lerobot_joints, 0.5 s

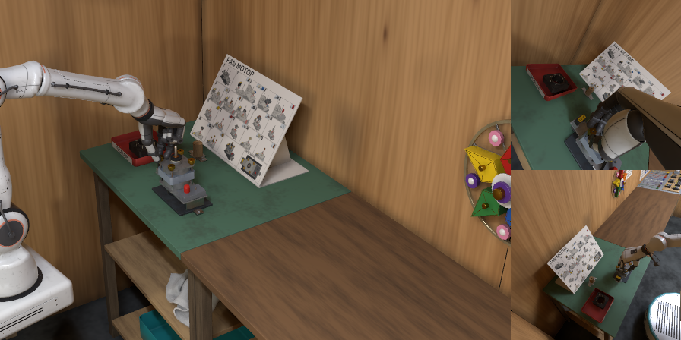R joints 1 -5 119 10 34 -36, 595 51 130, 4 1 -100, 97 23 4, 10, tips 18 51 175, 35 81 179, 9 82 178, -14 61 79, -31 59 72. Torso joints 366. Camera -601 -1577 1217, 61 62 -49, 72 -69 2
{"j1.pos": 0.7, "j2.pos": -5.3, "j3.pos": 118.7, "j4.pos": 10.1, "j5.pos": 33.8, "j6.pos": -35.7, "grip.pos": 7, "thumb_x.pos": 18.3, "thumb_y.pos": 50.5, "thumb_z.pos": 175.1, "index_x.pos": 35.2, "index_y.pos": 81.1, "index_z.pos": 179.0, "middle_x.pos": 8.9, "middle_y.pos": 82.1, "middle_z.pos": 178.3, "ring_x.pos": -14.3, "ring_y.pos": 61.1, "ring_z.pos": 79.1, "little_x.pos": -31.1, "little_y.pos": 59.3, "little_z.pos": 71.8, "t1.pos": 366.4}

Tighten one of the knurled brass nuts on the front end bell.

{"j1.pos": 1.5, "j2.pos": -4.7, "j3.pos": 117.5, "j4.pos": 13.4, "j5.pos": 36.3, "j6.pos": -43.4, "grip.pos": 23, "thumb_x.pos": 19.7, "thumb_y.pos": 40.7, "thumb_z.pos": 176.1, "index_x.pos": 34.6, "index_y.pos": 94.5, "index_z.pos": 178.0, "middle_x.pos": 8.9, "middle_y.pos": 93.4, "middle_z.pos": 177.7, "ring_x.pos": -14.3, "ring_y.pos": 59.1, "ring_z.pos": 84.6, "little_x.pos": -30.6, "little_y.pos": 57.3, "little_z.pos": 76.3, "t1.pos": 366.4}
